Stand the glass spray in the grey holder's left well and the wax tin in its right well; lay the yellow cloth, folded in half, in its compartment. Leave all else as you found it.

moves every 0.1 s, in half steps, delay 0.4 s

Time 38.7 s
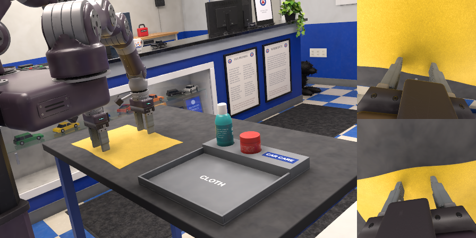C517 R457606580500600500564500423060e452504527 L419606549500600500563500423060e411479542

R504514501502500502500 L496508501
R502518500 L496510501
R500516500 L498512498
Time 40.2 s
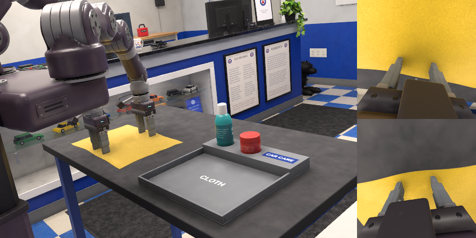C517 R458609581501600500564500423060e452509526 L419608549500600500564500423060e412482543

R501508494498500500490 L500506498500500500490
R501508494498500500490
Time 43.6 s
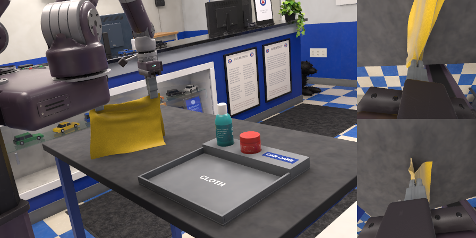C517 R475565556500600500537500407002e461458512 L428565538500600500537500407002e414441530

R546476416498538500500 L538476482500538500500
R546478414498538498500 L541478480500538500500
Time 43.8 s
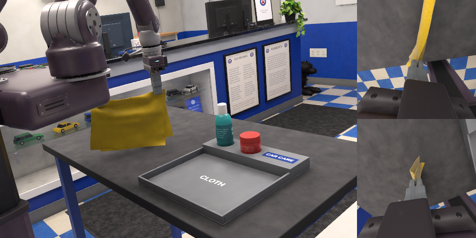C517 R480562548500600500524500403002e464452507 L431562536500600500524500403002e413438527

R546480414498538498500 L544480481500536500500
R544482416498538500500 L546482483500536500500
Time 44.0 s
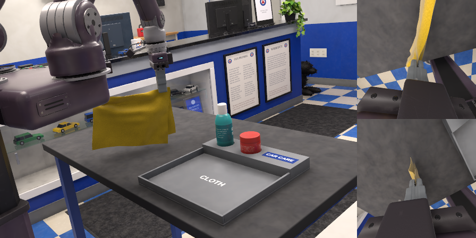C517 R485559540500600500511500401002e467448501 L435559534499600500510500401002e412436524

R542484419498538500500 L550484482500538500500
R539486421498540498500 L552486484500538500500
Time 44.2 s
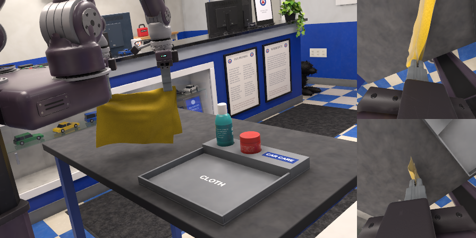C517 R489558533500600500501500400002e469444496 L438557533499600500500500400002e413436522

R540488419500538498500 L558488483500536500500
R550488416502536498500 L569488475502534498500
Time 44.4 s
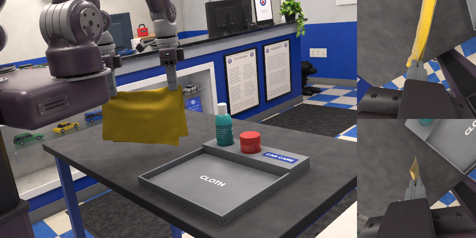C517 R493556524500600500487500401002e472441490 L444555531499600500486500401002e414436520

R560488414502534498500 L580490468503532495500
R566492413502532498500 L590492464503530495500
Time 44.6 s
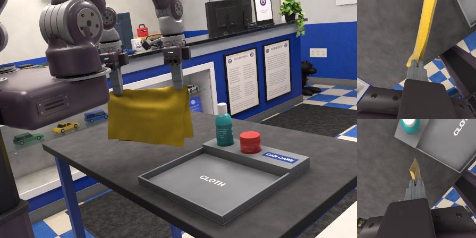C517 R498554516500600500473500404002e474439485 L449554529499600500472500404002e416437519

R570496414503532495500 L596496463505532495500
R570500416503534495500 L600498465505532495500
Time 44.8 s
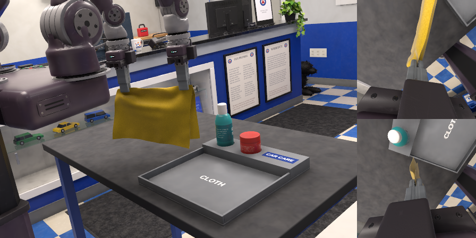C517 R503553507500600501461501408002e476437480 L457553527499600501460500408002e419438517

R569502421503532495500 L598502465505532495500
R565502425503530493500 L596502465505530493500
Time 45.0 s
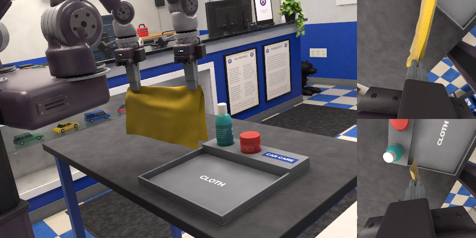C517 R512552496501600503448503415002e479436474 L469552522500600503448503415002e423441514

R564502430505526491500 L592502464507524491500
R565504433508518489500 L583504459508516489500
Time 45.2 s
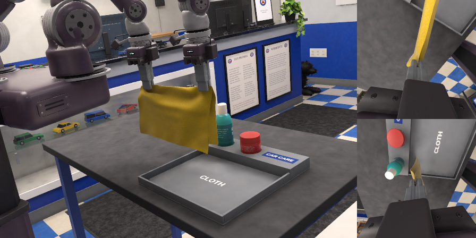C517 R517552489502600504440504420002e483436469 L477552520501600504440504420002e428445511

R567504437510510486500 L576506454512510486500
R568504441512508484500 L573506450514506484500
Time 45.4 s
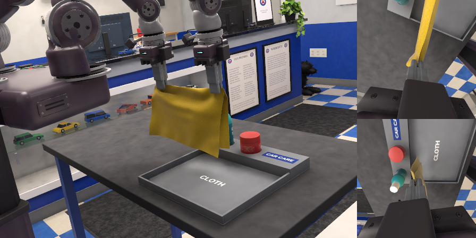C517 R526553480505600506430508429002e486437464 L491553515504600506430507429002e432451508

R563504446510508486500 L568504453512504484500
R546504459508506489500 L551504466508504487500
